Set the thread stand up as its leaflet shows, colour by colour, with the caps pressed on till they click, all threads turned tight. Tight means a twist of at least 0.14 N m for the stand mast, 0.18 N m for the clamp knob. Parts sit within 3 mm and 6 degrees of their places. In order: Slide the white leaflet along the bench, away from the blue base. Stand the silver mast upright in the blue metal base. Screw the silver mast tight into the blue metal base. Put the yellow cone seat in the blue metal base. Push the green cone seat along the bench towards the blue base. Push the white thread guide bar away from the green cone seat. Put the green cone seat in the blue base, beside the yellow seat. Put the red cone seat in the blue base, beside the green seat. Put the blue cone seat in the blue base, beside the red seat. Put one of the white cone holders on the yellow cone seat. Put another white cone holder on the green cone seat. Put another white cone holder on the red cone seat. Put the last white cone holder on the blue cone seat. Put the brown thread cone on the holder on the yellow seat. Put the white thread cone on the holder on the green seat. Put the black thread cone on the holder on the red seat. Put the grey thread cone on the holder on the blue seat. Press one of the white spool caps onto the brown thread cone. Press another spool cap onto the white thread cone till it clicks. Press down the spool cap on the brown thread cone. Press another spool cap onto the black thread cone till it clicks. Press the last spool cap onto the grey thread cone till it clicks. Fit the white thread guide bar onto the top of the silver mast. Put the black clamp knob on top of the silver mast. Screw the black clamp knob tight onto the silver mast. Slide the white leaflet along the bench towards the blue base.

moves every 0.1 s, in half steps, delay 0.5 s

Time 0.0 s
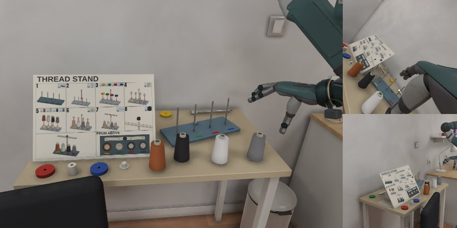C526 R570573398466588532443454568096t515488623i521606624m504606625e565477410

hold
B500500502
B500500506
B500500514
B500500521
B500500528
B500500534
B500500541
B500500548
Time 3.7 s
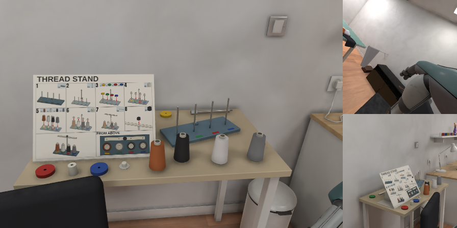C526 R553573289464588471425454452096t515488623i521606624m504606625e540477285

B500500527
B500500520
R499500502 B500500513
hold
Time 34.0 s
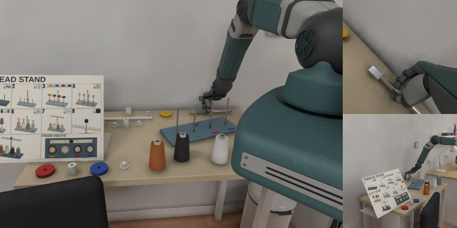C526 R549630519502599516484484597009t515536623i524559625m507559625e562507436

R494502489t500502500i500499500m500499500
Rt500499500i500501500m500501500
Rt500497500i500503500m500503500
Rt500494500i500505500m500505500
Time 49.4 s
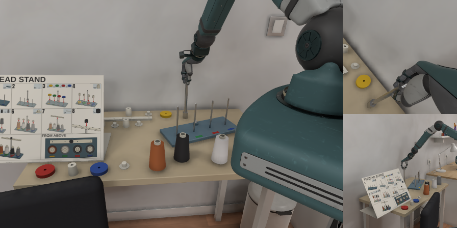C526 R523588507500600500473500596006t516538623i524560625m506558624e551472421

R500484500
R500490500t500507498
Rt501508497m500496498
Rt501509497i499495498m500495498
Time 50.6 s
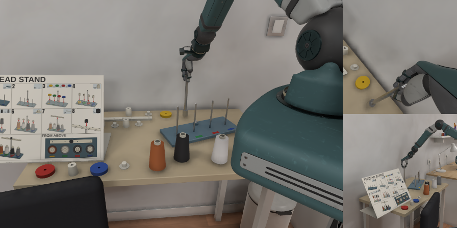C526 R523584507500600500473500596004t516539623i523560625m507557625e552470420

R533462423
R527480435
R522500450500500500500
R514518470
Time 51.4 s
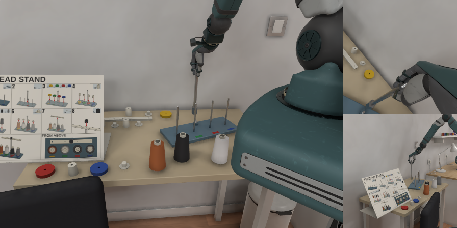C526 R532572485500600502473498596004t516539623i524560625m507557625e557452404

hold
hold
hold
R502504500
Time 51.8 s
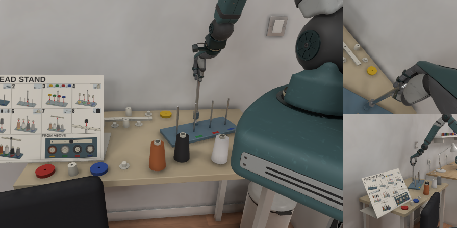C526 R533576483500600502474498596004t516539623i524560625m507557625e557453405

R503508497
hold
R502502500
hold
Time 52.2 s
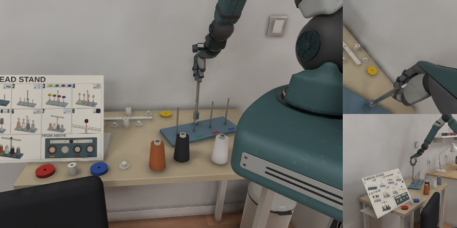C526 R533576483500600502473498596004t516539623i524560625m507557625e557453405

hold
hold
hold
R502500498
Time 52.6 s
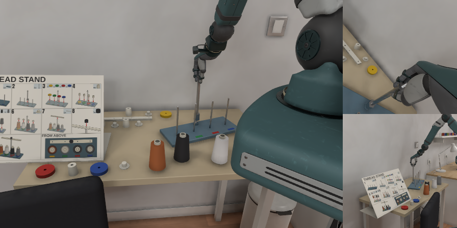C526 R533577483500600502474498596004t516539623i524560625m507557625e557453406

R502502498
R500506498
R500510500
R500510500
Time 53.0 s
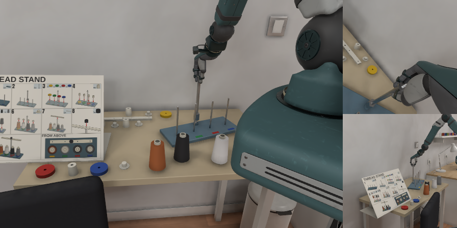C526 R533577483500600502474498596004t516539623i524560625m507557625e557453406

R500510500
R500508500
hold
R500502500
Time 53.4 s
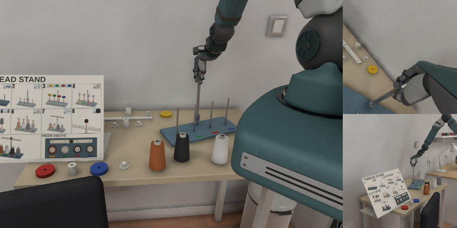C526 R533578483500600502474498596004t516539623i524560625m507557625e557454406

hold
hold
E498500
E484496
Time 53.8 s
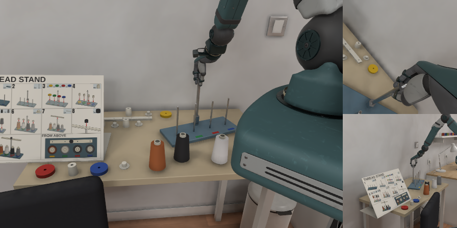C526 R533580483500600502474498596004t516539623i523560625m507557625e557455407

E457489
E422479
E390471
E366465
E354462
E355462
E370466
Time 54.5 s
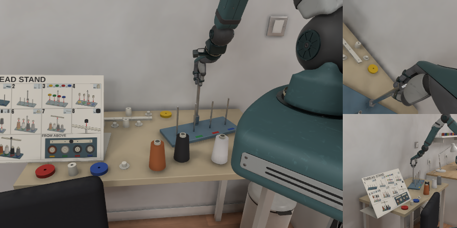C526 R533580483500600502474498596004t516539623i523560625m507557625e557455408

E397473
E434483
hold
hold
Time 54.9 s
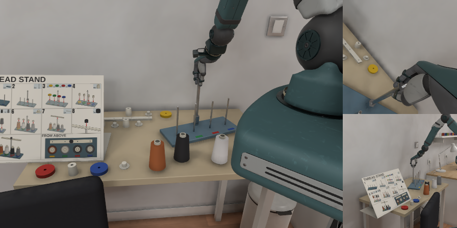C526 R533580483500600502474498596004t516539623i523560625m507557625e557455408

hold
hold
hold
hold
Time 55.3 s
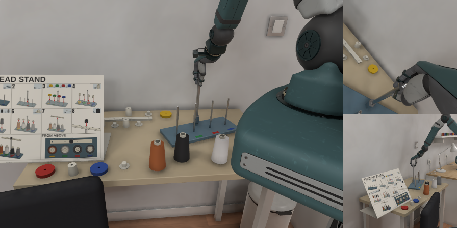C526 R533580483500600502474498596004t516539623i523560625m507557625e557455408

Rt501508497i499496499
Rt501504499i500498500m500498499
Rt500499500i500501500m500501500
Rt500497500i500503500m500503500
Rt500495500i500505500m500505500
Rt500484500i500515500m500515500
Ri500511500m500515500
Ri500506500m500509500
Rt500495500
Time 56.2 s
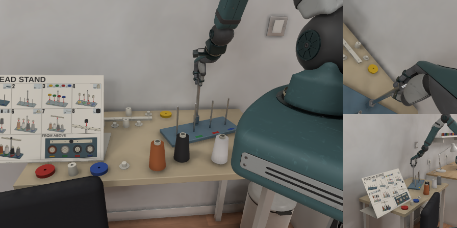C526 R533580483500600502474498596006t516538624i524561625m507558625e557455408

Rt500498501
hold
hold
Rm500500501
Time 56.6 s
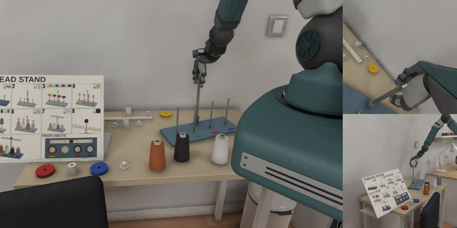C526 R533580483500600502474498596034t516524624i524573625m507573625e557455408

R500498500
hold
R499494502498500499500
R496492505494500498500
R493488508487486486500
R493490508479464471500
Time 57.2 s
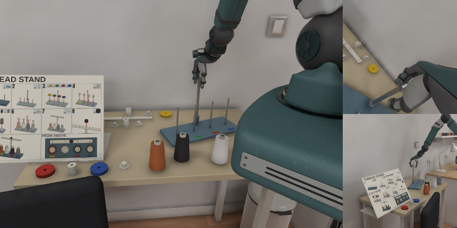C526 R533580483500600502474498596037t515521625i524573625m507573625e557455408

R492492506473438457500
R489496503467416451500
R489500501462400451500
R490502497461394457500t500504500i500497500m500496500
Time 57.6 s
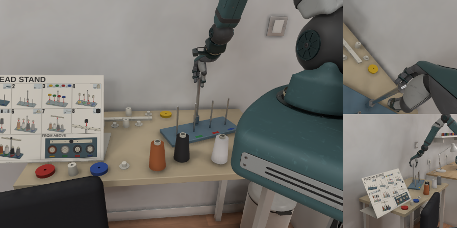C526 R533579483502600499473501596037t515521625i524573625m507573626e556455407

R495502494462394466500t500504499i500499500m500498499
R498502491466392473500t500503500i500498500m500497500
R500502492476392482500t500503499m500498499
R500500492488394492500t499500500i500498500m500498500
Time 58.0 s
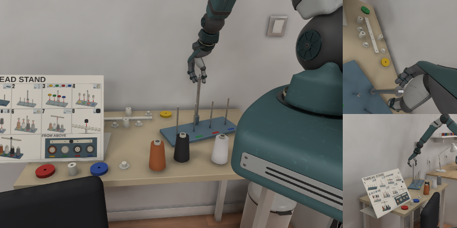C526 R532577484535593489437532570037t515521625i524573625m507573626e553460411

R503500490495396496500t500503500
R505500491498396499500t500499500
R506500493500396500500
R507500496500398500500
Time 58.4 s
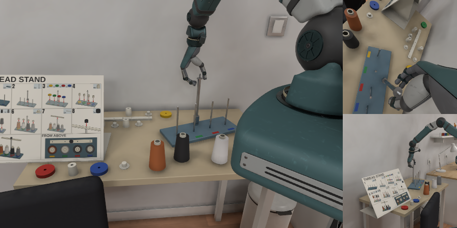C526 R533577484559581505419559500031t516525624i524571625m507570625e548467417

R509500497500400500500
R509500497500402500500t500502500i500497500m500498500
R506498500500416500500i500499500m500499500
R504500499500436500500t500501500i500498500m500498500
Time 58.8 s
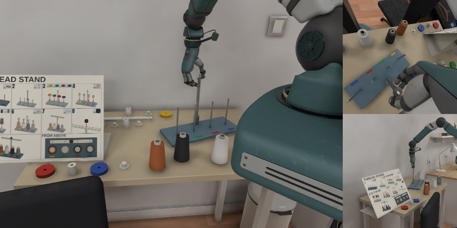C526 R533577483543580542442560445028t515526624i524569625m507569625e548464414

R502500501500462500500t500503500
R502500501500484500500t500501500
Rt500503500i500499500m500498500
Rt500508498i500496499m500496499
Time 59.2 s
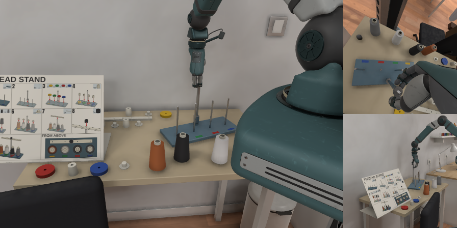C526 R533577483506580560492560421027t515526624i524568625m507568625e551460412

Rt499500500i500500501m500501500
Ri500501500m500502500
Rt500498501i500498501m500501501
Ri500494500m500500501
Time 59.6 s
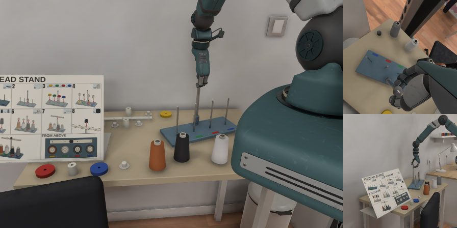C526 R533577483492580560511560421024t516527624i524567625m507566625e551460411

hold
Rt500502500i500498500m500499500
Rt501507499i499497499m500497499
Rt501509498i499496498m500496498
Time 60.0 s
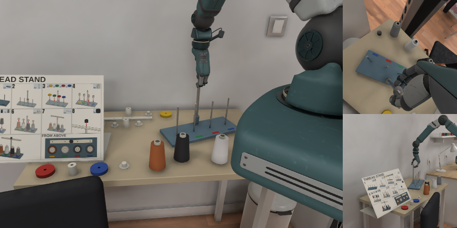C526 R533577483492580560510560421024t515527624i524566625m507566625e551460411

R500500500500502500500
R498500499500518500500t501508498i499495498m500497499
R498498499500540500500t501509497i499494498m500496498
R496498501500568500500t501510497
R493500502500590500500
R493500504500604500500t502512497i499494498m499494498
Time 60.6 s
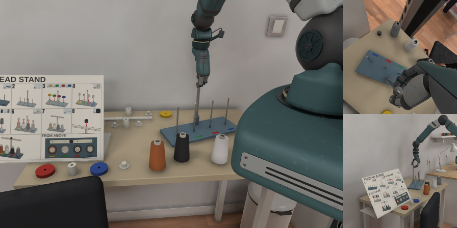C526 R533577483492580560510560421019t515529625i524562626m507564625e551460411

R493500504500608500500t502511497
R494500507500610500500
R496500507502612501500m500495499
R497500510502614501500t503510498m500497500
